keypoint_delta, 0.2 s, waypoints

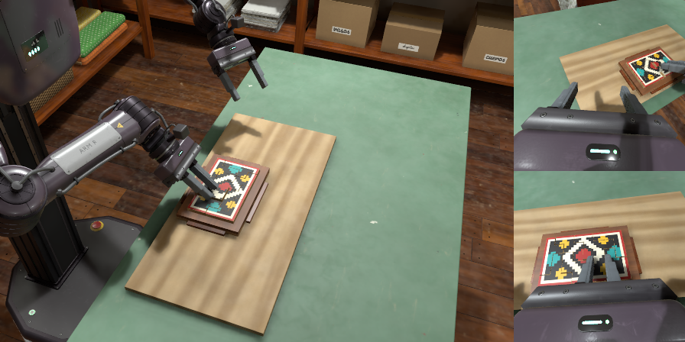R -93 796 758, 70 66 -26, -35 0 -94, 20. L -7 712 1029, 49 64 -59, -76 -1 -65, 80. Base. Camera 1668, 1 70 72, 100 -2 0

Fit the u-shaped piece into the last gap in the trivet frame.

R500500499503499509499499495 L499500499503500500501501501 B501499500
